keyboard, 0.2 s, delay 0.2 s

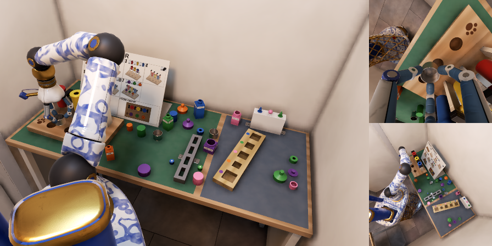R -465 707 826, 0 100 0, 19 0 98, 36, tips 0 -27 146, 22 12 146, -23 13 146. Base. Camera 838, 3 66 75, 100 -5 0

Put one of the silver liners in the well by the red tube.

> a26 f19 w18 e3 x15
